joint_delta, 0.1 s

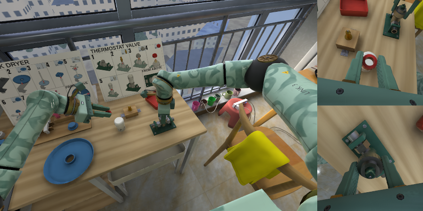R joints 90 30 -106 85 -120 82 -38, 520 -161 78, 1 0 -100, 95 -31 1, 41. L joints 49 22 -34 76 105 -88 148, 574 79 141, 11 -76 -64, -99 -15 0, 25. Torso joints 319. Camera 149 -23 594, 64 -20 -74, -29 -96 0

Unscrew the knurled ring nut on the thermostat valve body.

R525494462504527472224490 L500500500500500500500475
